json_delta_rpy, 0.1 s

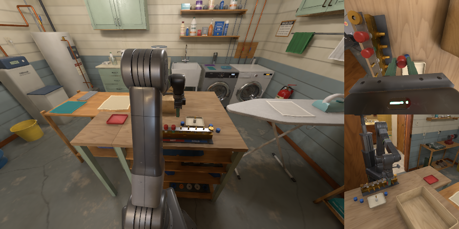R 486 -284 972, -1 0 -100, 92 -40 -1, 27. Base. Camera -86 -32 1415, 76 -28 -58, -35 -94 0

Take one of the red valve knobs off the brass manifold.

{"arm": {"position": {"x": 3.2, "y": -0.6, "z": -22.3}, "grip": 0.00}}
